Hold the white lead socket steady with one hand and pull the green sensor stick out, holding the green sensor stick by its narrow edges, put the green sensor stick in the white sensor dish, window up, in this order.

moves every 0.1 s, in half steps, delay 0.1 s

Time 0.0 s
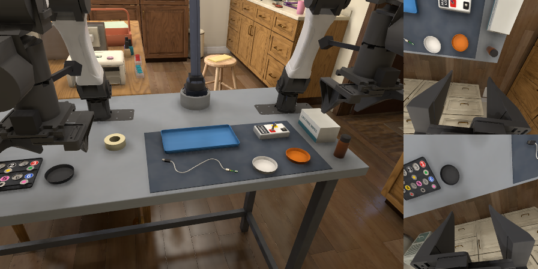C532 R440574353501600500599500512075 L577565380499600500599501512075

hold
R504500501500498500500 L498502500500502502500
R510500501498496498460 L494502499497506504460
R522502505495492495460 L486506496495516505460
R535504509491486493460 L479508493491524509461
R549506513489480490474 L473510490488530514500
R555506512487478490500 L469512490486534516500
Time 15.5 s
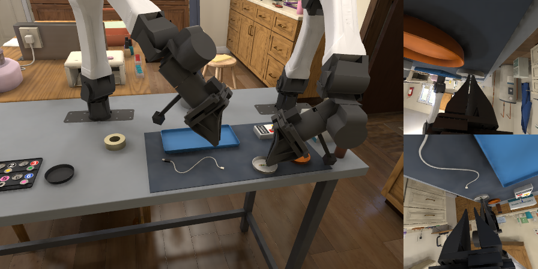C532 R512584378569570481525501597014 L543600378421561506493500400004

hold
hold
L502500500500500500510
hold
hold
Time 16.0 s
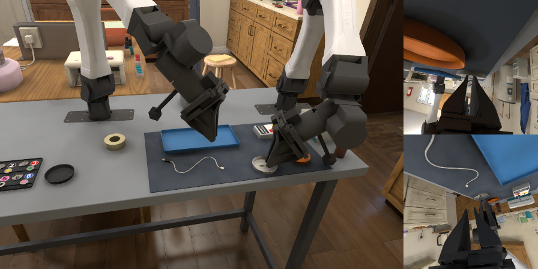C532 R511583378569570481525501597014 L543600378421561506493500400014

hold
L502496500
L502478500
L504454499
L510428499
L516416500
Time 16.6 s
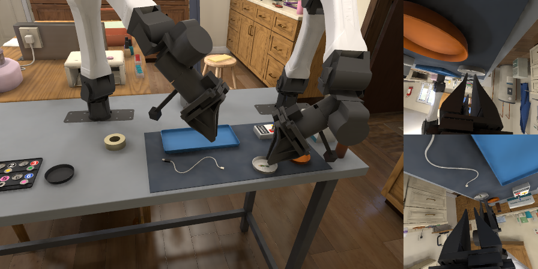C532 R511583378569570481525501597014 L543596378421561506493500400014

L520422499
L518440499
L512464498
L506484499
hold
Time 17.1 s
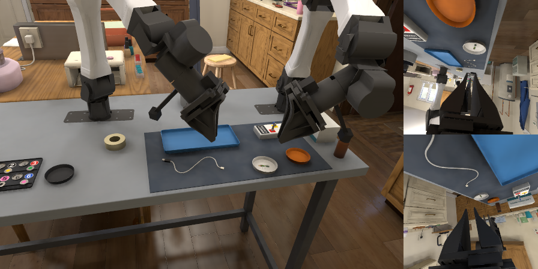C532 R511583378569570481525501597014 L547581377421561506493501400014

hold
hold
hold
hold
hold
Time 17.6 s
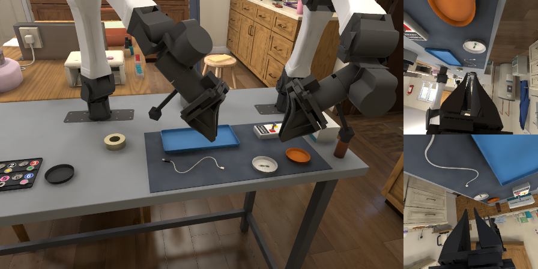C532 R511583378569570481525501597014 L547581377421561506493501400014

hold
hold
hold
hold
hold
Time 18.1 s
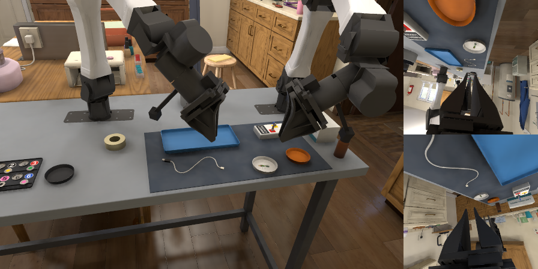C532 R511583378569570481525501597014 L547581377421561506493501400014

done
